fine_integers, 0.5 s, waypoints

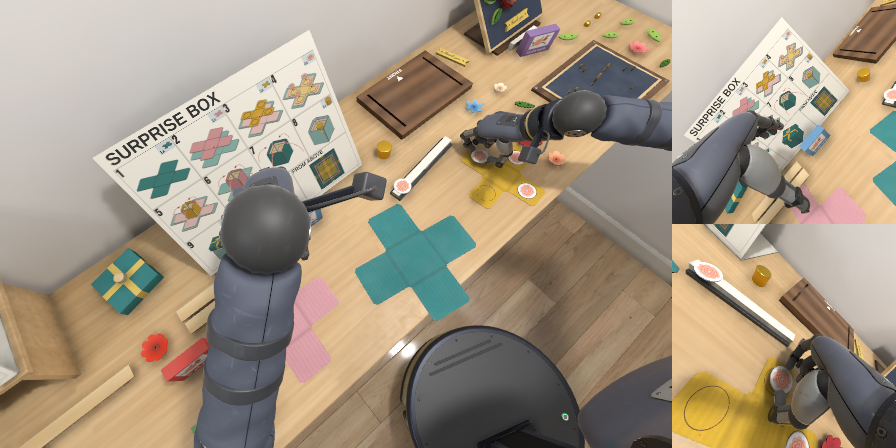R 582 -89 11, 0 0 -100, 90 44 0, 20, tips 17 22 107, 17 69 107, 6 45 63, -10 42 56, -22 42 51. L 493 361 216, 0 0 -100, -100 0 0, 96, tips 15 12 123, 21 -106 124, 4 -106 125, -13 -107 122, -28 -104 102. Base. Camera 263 346 653, 40 -9 -91, -36 -93 -6
58201,-8881,1114,16565,26690,0,1995,1699,2224,10692,1710,6932,10743,641,4506,6253,-1046,4233,5600,-2206,4161,5076,49256,36109,21608,22211,-22211,-3,9600,1509,1204,12307,2107,-10568,12423,400,-10621,12530,-1250,-10690,12154,-2810,-10439,10221,0,0,0

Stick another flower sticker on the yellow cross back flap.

58106,-8803,295,16581,26720,-44,1789,1599,2224,10592,1710,6632,10643,641,4506,6353,-1044,4252,5696,-2130,4069,5139,49236,36148,21610,22212,-22214,9,9600,1509,1204,12307,2107,-10568,12423,400,-10621,12530,-1250,-10690,12154,-2810,-10439,10221,-1,0,0
